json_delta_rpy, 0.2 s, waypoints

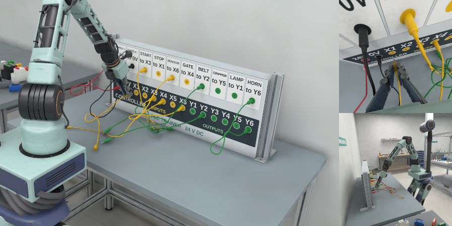R 633 142 134, 50 -4 -87, -6 -100 1, 11. Base. Camera -715 -863 796, 79 46 -41, 52 -85 6

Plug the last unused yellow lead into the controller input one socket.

{"arm": {"position": {"x": 10.3, "y": -0.1, "z": -1.6}, "rotation": {"roll": 0.2, "pitch": -0.2, "yaw": -0.1}, "grip": 0.00}, "base": {"forward": 0.2, "left": 0.0, "turn_left": 0.0}}
